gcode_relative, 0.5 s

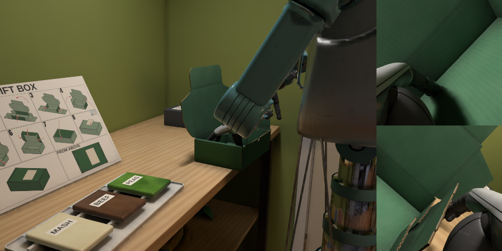R 361 -180 920, 1 6 -100, 99 12 1, 96, tips 16 -12 123, 21 95 127, 4 107 125. L 382 38 815, 4 0 -100, -100 0 -4, 96, tips 16 13 122, 21 -104 125, 4 -107 125. Base. Camera -160 946 1181, 59 -77 -24, -80 -61 0

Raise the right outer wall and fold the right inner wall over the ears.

T1 G91 G1 X5.0 Y46.2 Z-6.2 A-3.4 B9.1 C5.1 S96.0
T1 M100 (index) 0.5 6.3 -2.4
T2 G91 G1 X0.0 Y0.0 Z0.0 A0.0 B0.0 C0.0 S87.5
